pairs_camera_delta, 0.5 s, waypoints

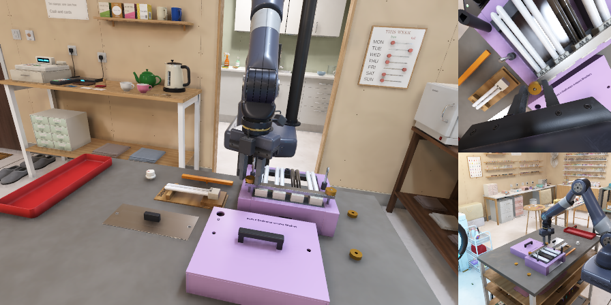R 53 62 644, -7 92 40, 83 27 -48, 32. Base. Camera 1290, 6 -92 -39

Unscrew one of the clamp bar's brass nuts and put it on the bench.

position x=+0 y=+0 z=+0 rotation rx=-1.1 ry=+17.3 rz=+7.5 grip=-1 | base forward=+0 left=+0 turn_left=+0.0
